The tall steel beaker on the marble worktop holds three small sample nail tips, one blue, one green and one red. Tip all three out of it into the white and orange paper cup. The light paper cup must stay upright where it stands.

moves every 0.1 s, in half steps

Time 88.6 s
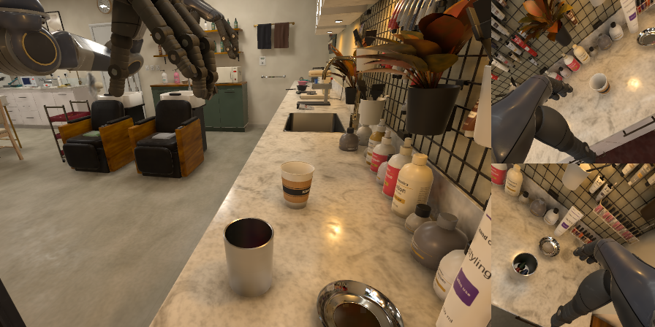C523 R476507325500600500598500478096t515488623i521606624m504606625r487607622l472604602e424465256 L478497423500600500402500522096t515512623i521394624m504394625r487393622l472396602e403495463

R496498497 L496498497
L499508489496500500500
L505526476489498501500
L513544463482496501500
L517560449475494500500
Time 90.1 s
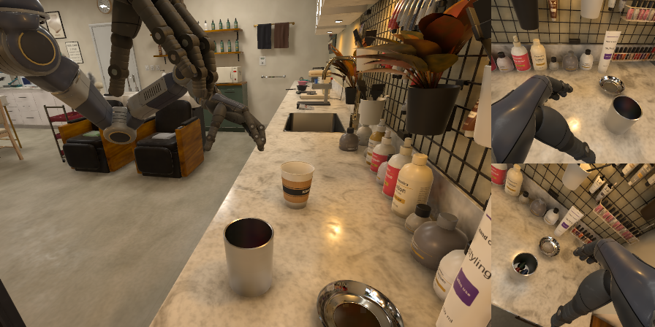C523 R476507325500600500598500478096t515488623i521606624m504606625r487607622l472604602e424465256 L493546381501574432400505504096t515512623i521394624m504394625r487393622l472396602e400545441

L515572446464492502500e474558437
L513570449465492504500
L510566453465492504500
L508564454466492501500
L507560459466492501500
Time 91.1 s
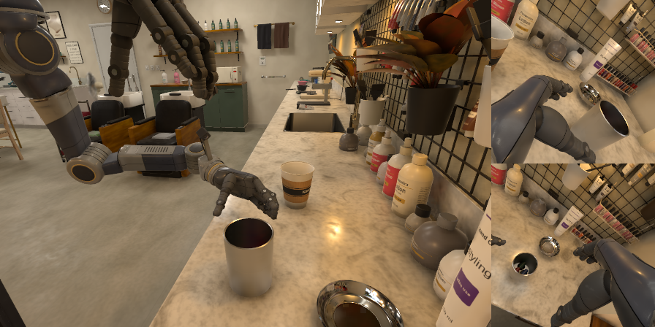C523 R476507324500600500598500478096t515488623i521606624m504606625r487607622l472604602e424465256 L498573361508528404400500491096t515512623i521394624m504394625r487393622l472396602e389563411

hold
hold
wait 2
L497496499
L495496498
hold
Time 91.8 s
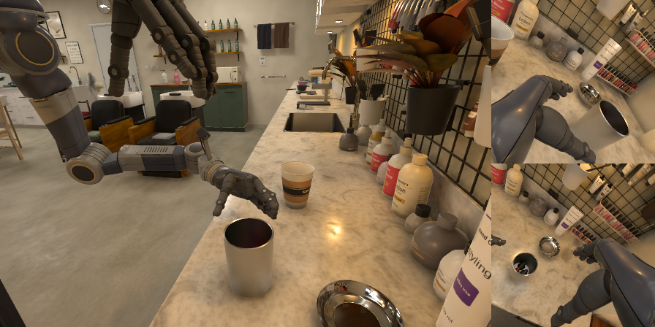C523 R476507324500600500598500478096t515488623i521606624m504606625r487607622l472604602e424465256 L498573361509528404400500491096t515512623i521394624m504394625r487393622l472396602e389564411

hold
L498498497
L498504485
L499510470e505500502
L500516454e509500500
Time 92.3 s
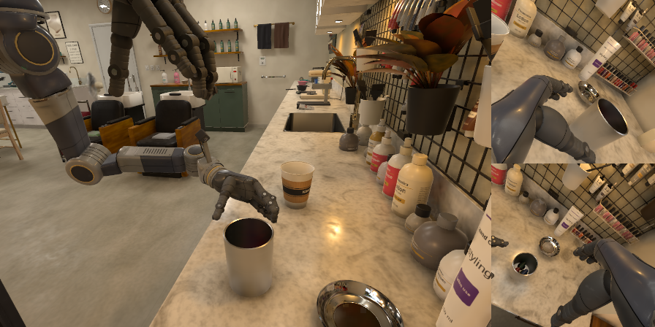C523 R475507325500600500598500478096t515488623i521606624m504606625r487607622l472604602e424465256 L498574358508528404400500491096t515512623i521394624m504394625r487393622l472396602e389564410

L501520444
L502522435
L503522432
L502520439
L501516449t500496501i500504501m500504500r500504500l500503502
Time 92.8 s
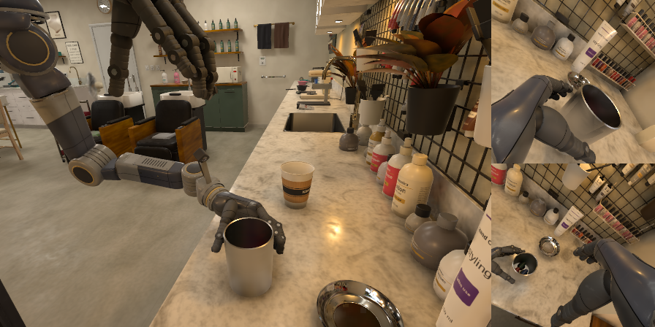C523 R476507324500600500598500478096t515488623i521606624m504606625r487607622l472604602e424465256 L499580341508528404400500492096t515512623i521394624m504394625r487393622l472396602e393564408

L500510463t500495502i500503501m500502500r500505500
L500506475t500481504i500510503m500506501
L499502487t500494501i500503501m500501500
Lt500484503i500509502m500504501r500505500l500504502
L497500499t501483502i499511502m500504500
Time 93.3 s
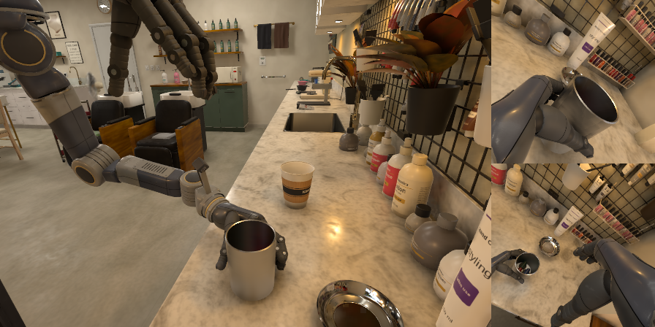C523 R475507324500600500598500478096t515488623i521606624m504606625r487607622l472604602e424465256 L499582335508528404400500491090t515504625i521399626m504398626r488398622l472399604e396564407

Lt501477502i499513502m500505500
Lt501463499i499520502m500508500
Lt501459498i499522502m500508500
Lt501459496i499523501m500507500r500502500l500501501
Lt501459496i499524501
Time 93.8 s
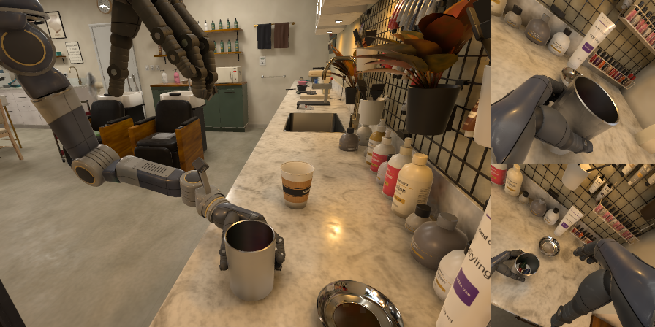C523 R475507324500600500598500478096t515488623i521606624m504606625r487607622l472604602e424465256 L499582335508528404400500491079t515498626i521404627m504406626r488403622l472402606e396564407

Lr500501500
Lt501464496i499523501m500509500
L501494502i499525501m500511500r500507501
L499476503e506496515
L500450504
